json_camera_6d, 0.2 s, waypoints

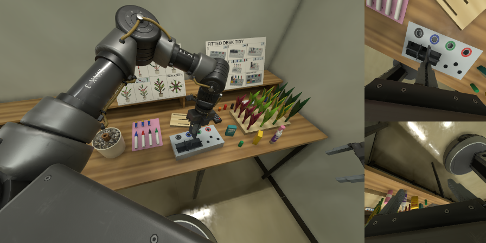R 610 174 516, -39 50 77, -37 68 -63, 110. L 62 42 610, -17 71 68, 89 -19 42, 3. Base. Head 22 47. Camera 629, 0 -68 -73
{"right": {"position": [0.610, 0.174, 0.516], "rotation": [0.840, 0.537, 0.078, -0.375, 0.678, -0.633], "gripper": 0.110}, "left": {"position": [0.062, 0.042, 0.610], "rotation": [-0.427, -0.673, 0.603, 0.889, -0.190, 0.417], "gripper": 0.003}, "base": [0.000, 0.000, 0.000], "head": [0.382, 0.821]}

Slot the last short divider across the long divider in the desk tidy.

{"right": {"position": [0.609, 0.173, 0.516], "rotation": [0.840, 0.537, 0.078, -0.375, 0.678, -0.633], "gripper": 0.110}, "left": {"position": [0.065, 0.077, 0.624], "rotation": [-0.330, -0.702, 0.631, 0.923, -0.100, 0.372], "gripper": 0.000}, "base": [0.000, 0.000, 0.000], "head": [0.381, 0.820]}
